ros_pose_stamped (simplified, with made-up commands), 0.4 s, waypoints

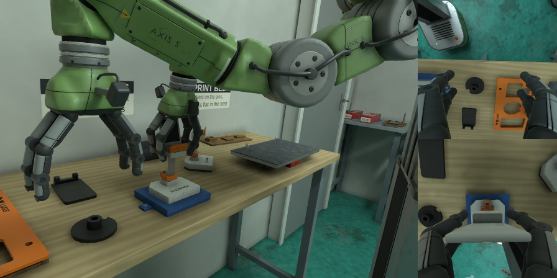R 421 162 125, 14 -4 -99, -25 -97 0, 67, tips 19 -42 146, 18 41 146, -18 41 147, -18 -41 147. L 373 440 161, 0 0 -100, 25 97 0, 118, tips 19 67 147, 18 -67 147, -18 -67 147, -18 67 146. Base. Camera 53 697 318, 44 -86 -24, -88 -47 7
right_pose: {position: {x: 0.4212, y: 0.1620, z: 0.1252}, orientation: {x: 0.989, y: -0.126, z: 0.073, w: 0.009}}
right_gripper: {position: 0.0670}
right_thumb: {thumb_x: 0.0186, thumb_y: -0.0416, thumb_z: 0.1464}
right_index: {index_x: 0.0184, index_y: 0.0414, index_z: 0.1465}
right_middle: {middle_x: -0.0184, middle_y: 0.0411, middle_z: 0.1467}
right_ring: {ring_x: -0.0184, ring_y: -0.0411, ring_z: 0.1466}
left_pose: {position: {x: 0.3728, y: 0.4399, z: 0.1608}, orientation: {x: -0.128, y: -0.992, z: 0.001, w: 0.001}}
left_gripper: {position: 0.1182}
left_thumb: {thumb_x: 0.0189, thumb_y: 0.0667, thumb_z: 0.1467}
left_index: {index_x: 0.0184, index_y: -0.0674, index_z: 0.1468}
left_middle: {middle_x: -0.0184, middle_y: -0.0671, middle_z: 0.1468}
left_ring: {ring_x: -0.0184, ring_y: 0.0670, ring_z: 0.1465}
base: {forward: 0.0000, left: 0.0000, turn_left: 0.000}

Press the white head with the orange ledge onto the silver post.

right_pose: {position: {x: 0.4214, y: 0.1617, z: 0.1303}, orientation: {x: 0.989, y: -0.126, z: 0.073, w: 0.009}}
right_gripper: {position: 0.0719}
right_thumb: {thumb_x: 0.0185, thumb_y: -0.0440, thumb_z: 0.1468}
right_index: {index_x: 0.0184, index_y: 0.0445, index_z: 0.1463}
right_middle: {middle_x: -0.0184, middle_y: 0.0442, middle_z: 0.1465}
right_ring: {ring_x: -0.0184, ring_y: -0.0440, ring_z: 0.1466}
left_pose: {position: {x: 0.3726, y: 0.4399, z: 0.1608}, orientation: {x: -0.128, y: -0.992, z: 0.000, w: 0.001}}
left_gripper: {position: 0.1185}
left_thumb: {thumb_x: 0.0189, thumb_y: 0.0676, thumb_z: 0.1467}
left_index: {index_x: 0.0184, index_y: -0.0674, index_z: 0.1469}
left_middle: {middle_x: -0.0184, middle_y: -0.0671, middle_z: 0.1467}
left_ring: {ring_x: -0.0184, ring_y: 0.0675, ring_z: 0.1465}
base: {forward: 0.0001, left: -0.0001, turn_left: 0.000}
